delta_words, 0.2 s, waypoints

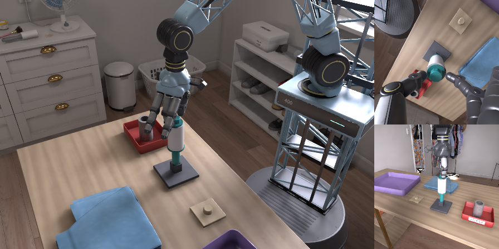R -29 644 938, 0 100 0, -46 0 -89, 44, tips 0 -35 176, 30 125 157, 0 32 178, -30 123 159. Camera 907, 1 59 81, 100 -1 0

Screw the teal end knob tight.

R away 1 ccw 22 close 1t500500500i500500500m500500500r500503498
